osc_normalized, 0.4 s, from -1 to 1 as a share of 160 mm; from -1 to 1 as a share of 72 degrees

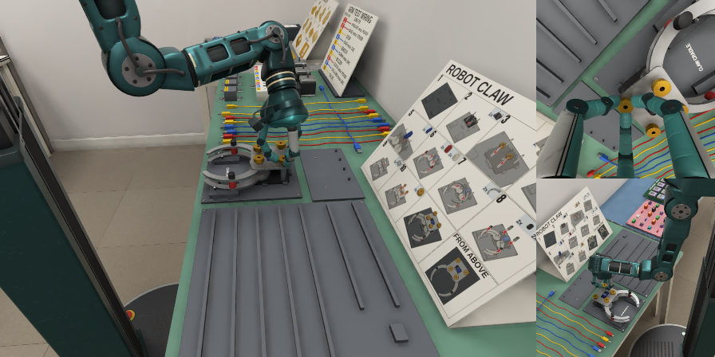R 371 -85 67, 1 0 -100, 19 98 0, 17, tips 0 -18 150, 15 9 150, -14 8 150. Base. Camera 17 -581 446, 43 69 -58, 84 -54 -2

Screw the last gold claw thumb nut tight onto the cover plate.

[-0.001, -0.006, -0.006, 0.003, -0.004, 0.049, 0.74, 0.000, -0.145, 0.081, 0.195, 0.107, 0.139, -0.188, 0.100, 0.138, 0.000, 0.000, 0.000]
